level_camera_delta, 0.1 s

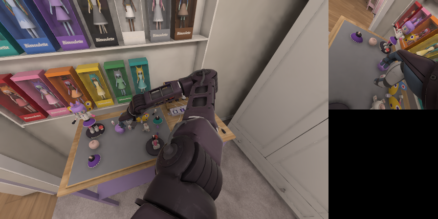R -196 477 350, 1 100 -1, -97 1 22, 39, tips 13 13 105, 20 65 105, 5 65 105, -9 34 56, -18 33 50. Base. Head -68 43. Camera 1423, -1 70 71, 100 1 0

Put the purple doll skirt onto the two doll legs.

R443499492501493501501t500500500i500500500m500500500r500500500l500500500 B500500500
